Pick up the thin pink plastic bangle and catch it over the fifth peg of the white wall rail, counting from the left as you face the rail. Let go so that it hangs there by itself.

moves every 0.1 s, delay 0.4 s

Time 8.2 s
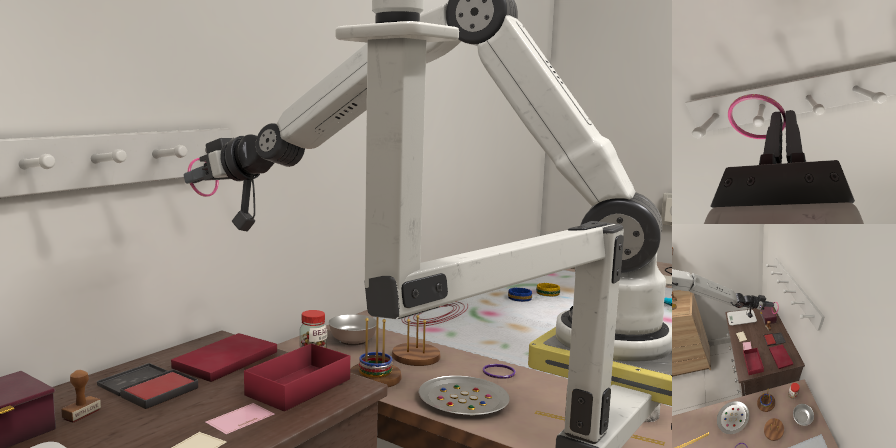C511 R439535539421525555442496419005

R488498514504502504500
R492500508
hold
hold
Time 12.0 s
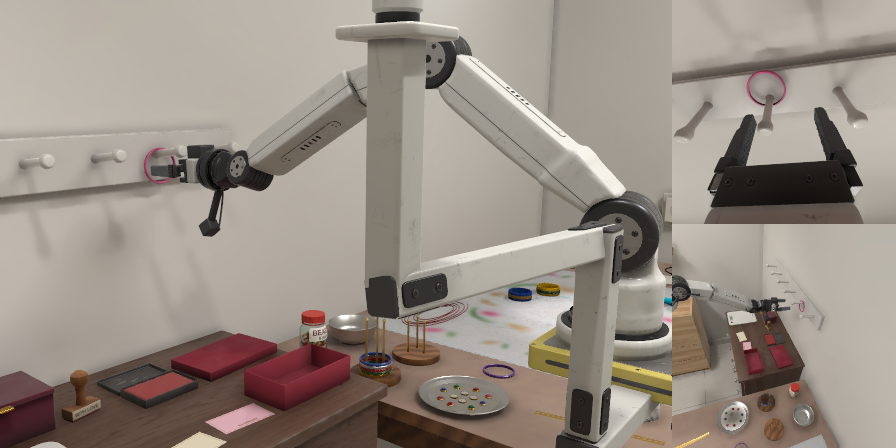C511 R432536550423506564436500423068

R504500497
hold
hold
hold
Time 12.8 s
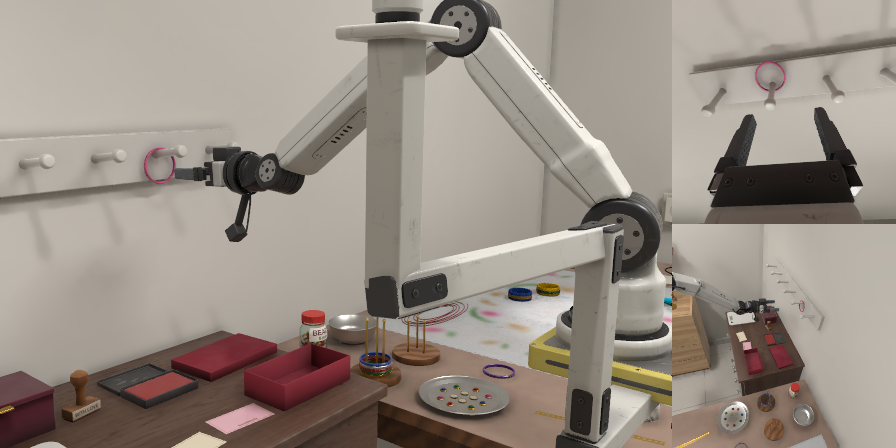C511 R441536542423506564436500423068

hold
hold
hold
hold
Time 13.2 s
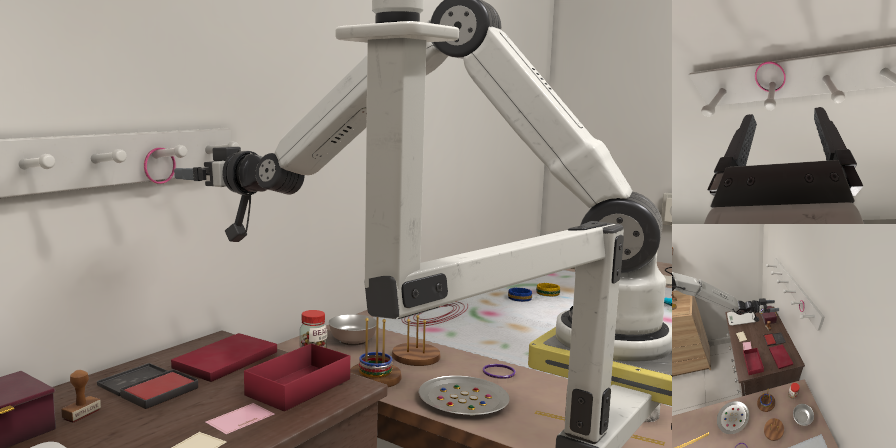C511 R441536542423506564436500423068

hold
hold
hold
hold
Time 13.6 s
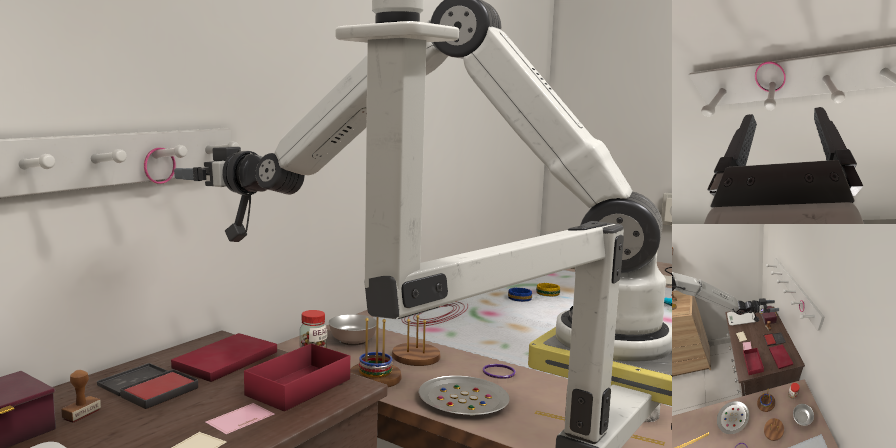C511 R441536542423506564436500423068

done
